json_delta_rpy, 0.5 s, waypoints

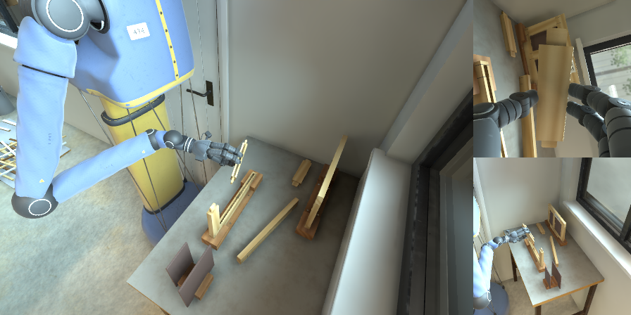R 510 8 209, 89 40 -19, 30 -23 93, 39, tips 0 -31 176, 15 31 178, -15 31 178. Base. Camera 922 -527 929, -42 55 -72, 79 62 2

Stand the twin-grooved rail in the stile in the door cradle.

{"arm": {"position": {"x": 20.7, "y": -33.0, "z": -3.7}, "rotation": {"roll": 48.6, "pitch": 13.8, "yaw": -11.1}, "grip": 0.16, "thumb": {"thumb_x": 0.0, "thumb_y": 20.8, "thumb_z": -7.0}, "index": {"index_x": 0.0, "index_y": -16.9, "index_z": -4.9}, "middle": {"middle_x": 0.0, "middle_y": -17.8, "middle_z": -5.0}}, "base": {"forward": 0.1, "left": 0.0, "turn_left": 0.0}}
